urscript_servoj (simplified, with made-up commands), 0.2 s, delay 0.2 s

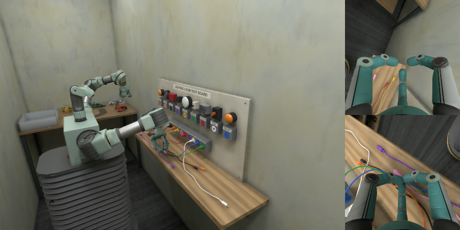R joints 110 18 -112 103 -131 137 119, 457 -186 43, -3 -59 -81, 4 81 -59, 1, tips 0 -6 130, 8 4 133, -10 4 132. L joints 158 57 -129 104 -141 135 40, 435 484 282, 29 51 -81, 40 71 58, 22, tips 0 19 133, 16 -10 133, -17 -9 133. Torso joints 216. Base. Camera 4 -1182 640, 44 84 -31, 88 -48 -4
right: servoj([1.9233, 0.3167, -1.9470, 1.7944, -2.2945, 2.3998, 2.0797])
right: rq_move(253)
right: set_thumb([0.000, -0.006, 0.130])
right: set_index([0.008, 0.004, 0.133])
right: set_middle([-0.010, 0.004, 0.132])
left: servoj([2.7537, 0.9996, -2.2547, 1.8167, -2.4607, 2.3502, 0.6946])
left: rq_move(215)
left: set_thumb([0.000, 0.019, 0.133])
left: set_index([0.016, -0.010, 0.133])
left: set_middle([-0.017, -0.009, 0.133])
set_torso([0.216])
set_base([0.000, 0.000, 0.0000])

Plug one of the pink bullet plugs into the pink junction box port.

right: servoj([2.0007, 0.3167, -1.9499, 1.8713, -2.2961, 2.3648, 1.9796])
right: rq_move(255)
right: set_thumb([0.000, -0.002, 0.128])
right: set_index([-0.004, -0.002, 0.124])
right: set_middle([0.001, -0.001, 0.124])
left: set_middle([-0.017, -0.010, 0.133])
set_base([0.000, 0.000, -0.0001])
